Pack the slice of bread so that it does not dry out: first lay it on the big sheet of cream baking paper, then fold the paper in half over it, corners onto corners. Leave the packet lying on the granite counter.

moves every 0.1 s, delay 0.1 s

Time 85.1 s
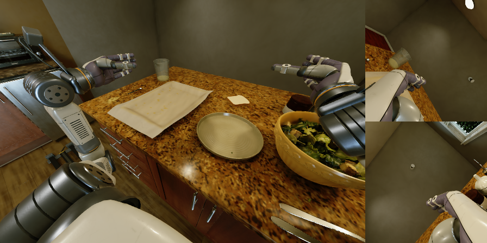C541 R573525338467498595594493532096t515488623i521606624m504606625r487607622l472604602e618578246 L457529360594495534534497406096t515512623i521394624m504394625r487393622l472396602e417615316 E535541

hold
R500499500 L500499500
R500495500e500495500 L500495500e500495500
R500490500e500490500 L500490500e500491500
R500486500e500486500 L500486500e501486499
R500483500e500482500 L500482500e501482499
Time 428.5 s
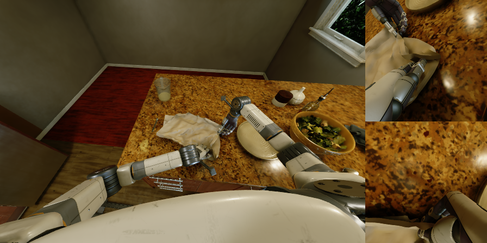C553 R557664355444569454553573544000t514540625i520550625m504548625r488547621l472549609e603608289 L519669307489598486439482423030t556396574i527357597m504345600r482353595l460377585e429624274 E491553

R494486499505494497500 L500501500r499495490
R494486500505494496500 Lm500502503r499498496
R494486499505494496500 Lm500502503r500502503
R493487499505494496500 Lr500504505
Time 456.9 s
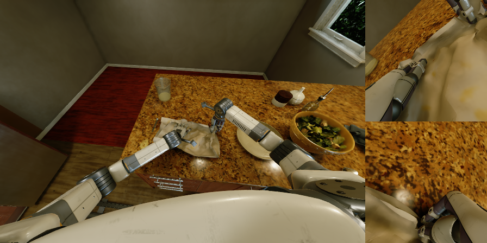C553 R547668360480588458537547580000t514541626i520550625m504548626r488547622l472549609e597610293 L498675347501600506474506404030t556396575i527356596m504347602r482355597l460377585e423624273 E491553

Lm500499498
Lt500500499m500498497
hold
Lt499499500
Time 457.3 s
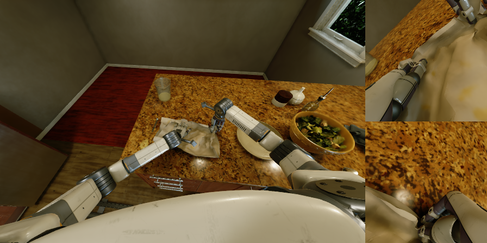C553 R547668360480588458537547580000t514541626i520550625m504548626r488547622l472549609e597610293 L498675347501600506474506404030t556396574i527357596m505347602r482355597l460377585e423624273 E491553

hold
Lm500498496
Lm500498496
Lt501500500m500498495
L500496500499500500500m500498495
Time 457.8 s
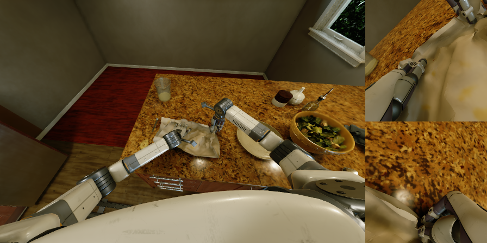C553 R547668360480588458537547580000t514541626i520550625m504548626r488547622l472549609e597610293 L498676347501600506474506404030t556396574i527357596m504346602r482355597l460377585e423624273 E491553

L499489497t502501500m500497494
L497483495499500500500t501500500m500497495
L497481494498500500500t499500500m500498497
L494480496498501500500m500499498
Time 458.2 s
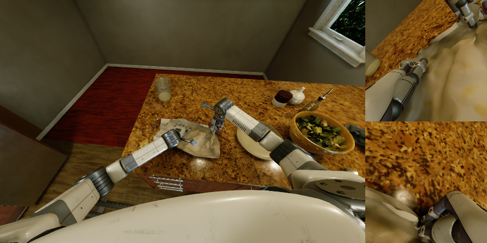C553 R547668359480588458537547580000t514541626i520550625m504548626r488547622l472549609e597610293 L497669345501600504474504404030t558397574i527357596m504346602r482355597l460377585e420623273 E491553

L490479497498502501500
L483477497497503501500m500499498
L478474497496505501500t497499500m500499498
L474472498496505501500t499500500m500498497
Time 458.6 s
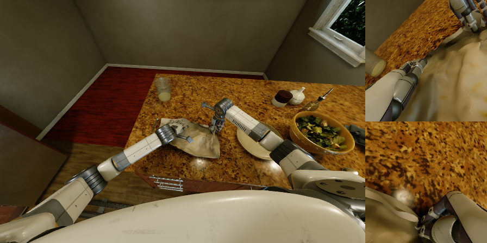C553 R546668359480588458537547580000t514541626i520550625m504548626r488547622l472549609e597610293 L490659343500600501469501405028t555396574i527357596m504349605r482355597l460377585e412619274 E491553

L473472499496505502500
L472473500495506502500m500497497e473480506
L471475501495506502500t501500500e473479505
L468481504496506501500m500497496e473480501
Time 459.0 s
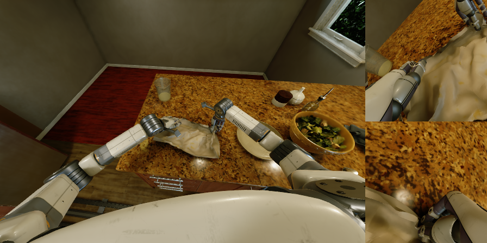C553 R547668359480588458537547580000t514541626i520550625m504548626r488547622l472549609e597610293 L477647342497600495462494408030t555396574i527357596m504347603r482355597l460377585e401611276 E491553

L465488507496507501500m500498497
L463493509496507502500m500500499
L462495511496507502500m500501501
L462497511496507502500m500501501
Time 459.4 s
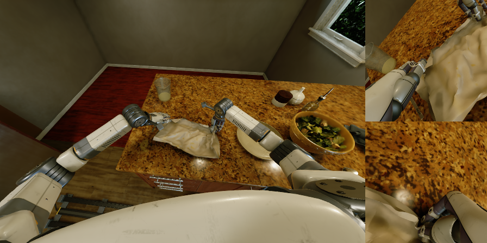C553 R547668359480588458537547580000t514541626i520550625m504548626r488547622l472549609e597610293 L462643344494599490453489413030t556396574i527357596m504346601r482355597l460377585e391604274 E491553

L462497511497508502500
L466498511497507502500
L470498509497505502500
L481499506498503501500
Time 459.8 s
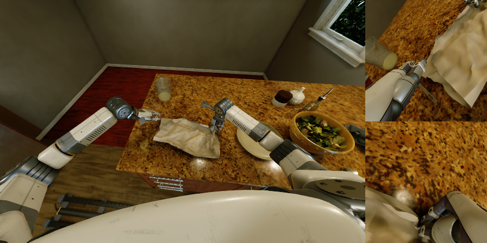C553 R547668359480588458537547580000t514541626i520550625m504548626r488547622l472549609e597610293 L447642348491599486445483418029t556396574i527357596m504347602r482355597l460377585e385598273 E491553

hold
hold
L501500502500500500500
hold
L501501501
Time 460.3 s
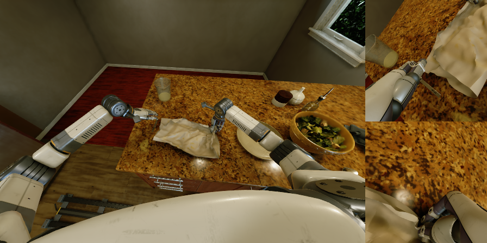C553 R547668359480588458537547580000t514541626i520550625m504548626r488547622l472549609e597610293 L445641349490599486443483419029t556396574i527357596m504347602r482355597l460377585e384597273 E491553

L505504493504498499500
L511506483509494497500
L516507475512492495500
L518508472514491494500
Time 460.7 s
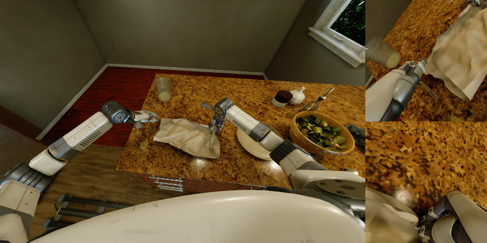C553 R547668359480588458537547580000t514541626i520550625m504548626r488547622l472549609e597610293 L449643343495600496449494414029t556396574i527357596m504347602r482355597l460377585e382601265 E491553

L519510471515490493500
L520510471515490493500
L519513470513491494500
L518516471512492495500
